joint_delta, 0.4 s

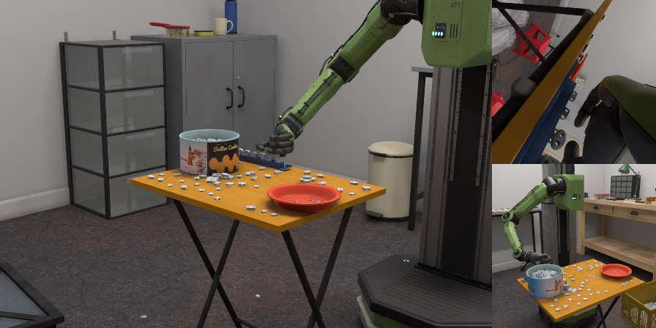R joints -32 50 86 43 -47, 406 -388 49, 99 -14 -8, 14 99 0, 11, tips 17 28 107, 18 65 108, 6 43 74, -10 40 66. Torso joints 534. Base. Camera 1703 805 444, -70 -68 -24, -70 72 1

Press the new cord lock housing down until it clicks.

R500500501501503501t500499500i500500500m500500499r500500500 T498 B500500500
